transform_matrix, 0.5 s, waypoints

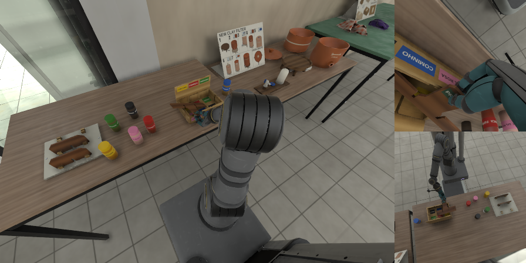R 437 -135 66, 98 9 -18, -20 36 -91, 0, tips 13 33 104, 18 44 104, 4 44 105. Base. Camera 3 121 595, 52 -30 -80, -50 -86 0
matrix: 0.018 -0.200 0.980 0.437 -0.929 0.359 0.090 -0.135 -0.370 -0.912 -0.179 0.066; gripper: 0.000; thumb: 0.013 0.033 0.104; index: 0.018 0.044 0.104; middle: 0.004 0.044 0.105
base: 0.000 0.000 0.000

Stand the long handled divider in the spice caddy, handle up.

matrix: 0.018 -0.200 0.980 0.436 -0.929 0.360 0.091 -0.136 -0.371 -0.911 -0.179 0.094; thumb: 0.020 0.068 0.082; index: 0.016 0.022 0.091; middle: 0.004 0.029 0.096
